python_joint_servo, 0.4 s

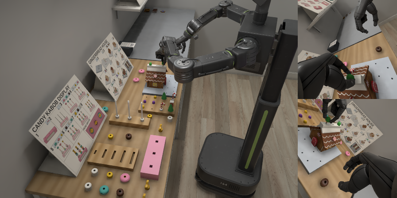R joints 89 51 -99 119 56 -55 52, 499 -118 163, 0 0 -100, 88 47 0, 30, tips 13 18 104, 20 60 105, 6 61 105, -8 34 55, -18 33 50. L joints 80 45 -84 106 73 -56 17, 533 87 183, 0 0 -100, -69 73 0, 6, tips 13 -26 104, 13 -51 106, 6 -38 56, -9 -35 50, -18 -34 45. Torso joints 738. Base. Camera 37 1373 969, 33 -71 -62, -91 -41 -1
right.servo_j([1.546, 0.895, -1.735, 2.080, 0.971, -0.956, 0.901])
right.gripper.move(0.030)
right.move_thumb(0.013, 0.018, 0.104)
right.move_index(0.020, 0.060, 0.105)
right.move_middle(0.006, 0.061, 0.105)
right.move_ring(-0.008, 0.034, 0.055)
right.move_little(-0.018, 0.033, 0.050)
left.servo_j([1.396, 0.782, -1.463, 1.850, 1.266, -0.969, 0.302])
left.gripper.move(0.006)
left.move_thumb(0.013, -0.026, 0.104)
left.move_index(0.013, -0.051, 0.106)
left.move_middle(0.006, -0.038, 0.056)
left.move_ring(-0.009, -0.035, 0.050)
left.move_little(-0.018, -0.034, 0.045)
torso.move(0.738)
base.move(0.000, 0.000, 0.000)

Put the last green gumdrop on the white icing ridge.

left.servo_j([1.377, 0.778, -1.470, 1.844, 1.246, -0.953, 0.304])
left.gripper.move(0.000)
left.move_thumb(0.014, -0.031, 0.103)
left.move_index(0.014, -0.046, 0.104)
left.move_ring(-0.009, -0.035, 0.049)
